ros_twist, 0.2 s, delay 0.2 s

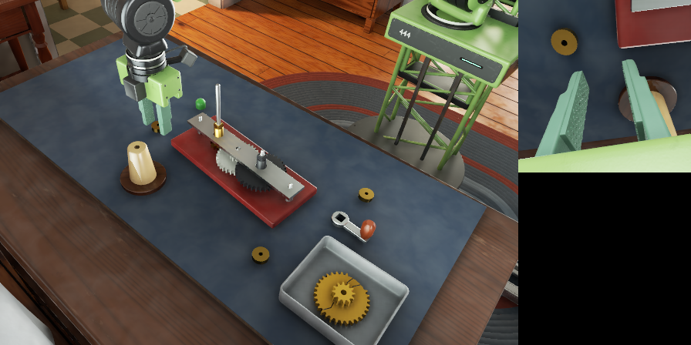R 978 -150 61, 0 0 -100, -14 99 0, 36. Camera 1302 413 606, -51 -46 -73, -71 71 5

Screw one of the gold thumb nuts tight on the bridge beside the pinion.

twist: {linear: {x: -0.033, y: -0.053, z: -0.015}, angular: {x: 0.01, y: -0.01, z: 0.48}}
gripper: {position: 0.036}
